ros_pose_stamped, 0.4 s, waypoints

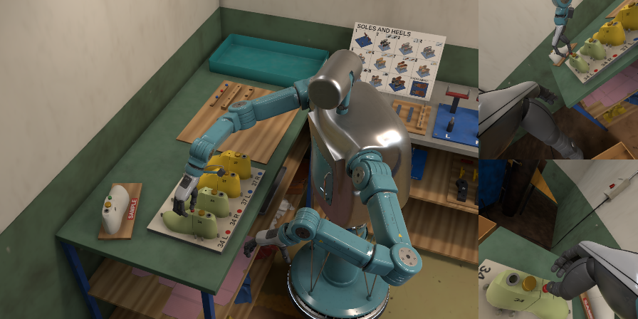R 649 52 940, 0 0 -100, 83 56 0, 19, tips 15 30 124, 24 64 125, 6 64 125. L 447 349 997, 0 0 -100, -87 50 0, 96, tips 15 12 123, 21 -106 124, 4 -106 125. Base. Camera 718 1247 2246, -15 -72 -67, -97 23 -3
right_pose: {position: {x: 0.6494, y: 0.0515, z: 0.9402}, orientation: {x: -0.470, y: -0.882, z: -0.002, w: 0.000}}
right_gripper: {position: 0.0189}
right_thumb: {thumb_x: 0.0149, thumb_y: 0.0303, thumb_z: 0.1240}
right_index: {index_x: 0.0237, index_y: 0.0643, index_z: 0.1253}
right_middle: {middle_x: 0.0059, middle_y: 0.0641, middle_z: 0.1254}
left_pose: {position: {x: 0.4475, y: 0.3493, z: 0.9973}, orientation: {x: -0.500, y: 0.866, z: -0.001, w: 0.000}}
left_gripper: {position: 0.0960}
left_thumb: {thumb_x: 0.0152, thumb_y: 0.0120, thumb_z: 0.1231}
left_index: {index_x: 0.0212, index_y: -0.1057, index_z: 0.1242}
left_middle: {middle_x: 0.0041, middle_y: -0.1062, middle_z: 0.1253}
base: {forward: 0.0000, left: 0.0000, turn_left: 0.000}

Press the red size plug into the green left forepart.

right_pose: {position: {x: 0.6512, y: 0.0500, z: 0.9391}, orientation: {x: -0.472, y: -0.882, z: 0.000, w: 0.000}}
right_gripper: {position: 0.0215}
right_thumb: {thumb_x: 0.0159, thumb_y: 0.0272, thumb_z: 0.1250}
right_index: {index_x: 0.0245, index_y: 0.0644, index_z: 0.1253}
right_middle: {middle_x: 0.0059, middle_y: 0.0640, middle_z: 0.1254}
left_pose: {position: {x: 0.4494, y: 0.3496, z: 0.9966}, orientation: {x: -0.500, y: 0.866, z: -0.002, w: 0.000}}
left_thumb: {thumb_x: 0.0152, thumb_y: 0.0119, thumb_z: 0.1231}
left_index: {index_x: 0.0212, index_y: -0.1056, index_z: 0.1243}
left_middle: {middle_x: 0.0041, middle_y: -0.1061, middle_z: 0.1253}
base: {forward: -0.0001, left: 0.0002, turn_left: 0.000}
